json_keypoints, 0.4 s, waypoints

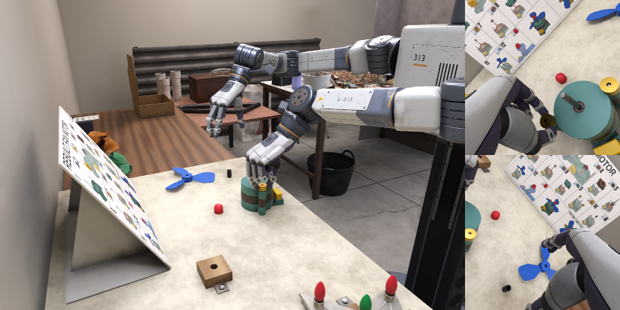R 581 -289 161, 1 1 -100, 94 34 1, 96, tips 15 -11 124, 23 104 125, 7 104 126, -10 40 66, -21 38 59. L 592 -59 84, 0 1 -100, -99 17 0, 8, tips 17 -29 124, 16 -60 125, 6 -44 72, -10 -40 63, -21 -40 57. Base. Camera 942 578 462, -36 -85 -38, -92 40 -2
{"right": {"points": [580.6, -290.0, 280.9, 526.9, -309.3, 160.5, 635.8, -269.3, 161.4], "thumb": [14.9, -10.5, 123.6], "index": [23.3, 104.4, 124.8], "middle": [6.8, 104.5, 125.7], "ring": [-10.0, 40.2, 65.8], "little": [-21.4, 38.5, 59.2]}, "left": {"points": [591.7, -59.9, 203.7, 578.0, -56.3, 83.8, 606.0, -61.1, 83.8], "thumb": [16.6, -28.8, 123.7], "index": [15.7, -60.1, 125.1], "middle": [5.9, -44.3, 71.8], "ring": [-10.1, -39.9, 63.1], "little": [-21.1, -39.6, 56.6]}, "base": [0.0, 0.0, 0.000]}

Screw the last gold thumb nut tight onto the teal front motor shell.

{"right": {"points": [580.3, -290.1, 280.9, 526.6, -309.5, 160.5, 635.5, -269.5, 161.3], "thumb": [15.0, -10.1, 123.5], "index": [23.3, 104.4, 124.9], "middle": [6.8, 104.7, 125.7], "ring": [-10.1, 40.3, 65.6], "little": [-21.1, 38.5, 59.2]}, "left": {"points": [592.1, -58.6, 203.6, 585.0, -50.9, 83.7, 598.2, -65.9, 83.6], "thumb": [16.1, -39.4, 121.1], "index": [17.7, -47.2, 120.1], "middle": [5.9, -44.4, 67.8], "ring": [-9.9, -39.9, 58.8], "little": [-20.9, -39.6, 53.9]}}
